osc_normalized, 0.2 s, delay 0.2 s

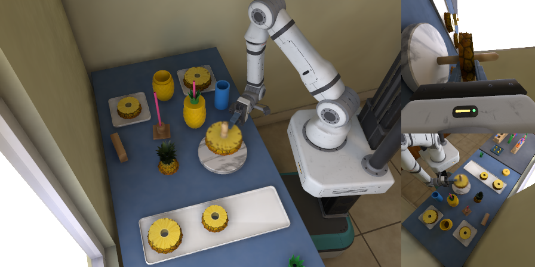R 417 -36 109, 57 82 0, 0 0 100, 28. Camera 583 747 1162, -4 -59 -81, -100 7 0

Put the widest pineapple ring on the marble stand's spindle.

[-0.001, -0.003, -0.022, 0.000, 0.000, 0.000, 0.57]
